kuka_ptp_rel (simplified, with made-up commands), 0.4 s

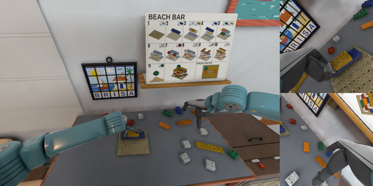R joints 101 89 -98 128 -120 57 -133, 447 -377 152, 0 0 -100, 100 0 0, 96, tips 15 -12 123, 21 106 124, 4 106 125. L joints 77 11 -86 94 33 -80 74, 519 -37 64, 0 0 -100, -98 19 0, 16, tips 9 -24 124, 15 -64 125, 7 -45 62. Torso joints 275. Base. Head -16 34. Camera 166 -24 548, 80 -23 -56, -28 -96 0

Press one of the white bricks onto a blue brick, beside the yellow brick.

R: PTP_REL {A1 0.08, A2 0.05, A3 0.09, A4 0.07, A5 0.10, A6 0.11, A7 -0.04}
L: PTP_REL {A1 0.24, A2 -1.19, A3 -0.44, A4 -0.76, A5 -0.72, A6 -3.33, A7 5.09}
L: GRIP(0.1)
